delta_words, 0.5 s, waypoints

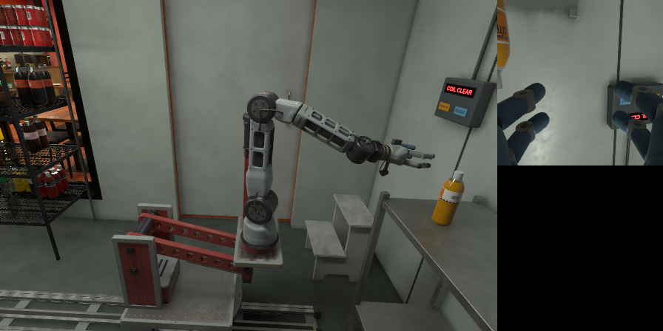R 647 340 938, 97 13 19, -19 1 98, 72, tips 18 -44 146, 18 44 146, -18 45 146, -18 -44 146. Base. Camera 1398, 1 39 92, 100 -3 0

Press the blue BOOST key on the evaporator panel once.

R right 79 up 60 away 167 tipaway 1 cw 3 tipright 9 close 1t500500500i500500500m500500500r500500500 B500500500
